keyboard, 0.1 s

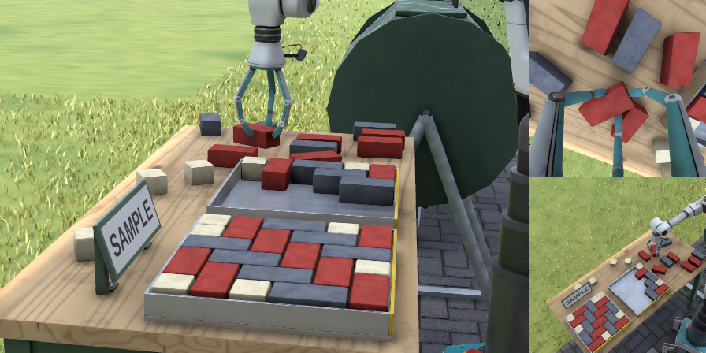R 9 451 1938, -1 100 0, -21 0 -98, 50, tips 0 -32 198, 25 14 198, -28 17 199. Base. Camera 518, 0 28 96, 100 -2 0

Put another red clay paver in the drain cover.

> d4 r8 s20 e4 x15
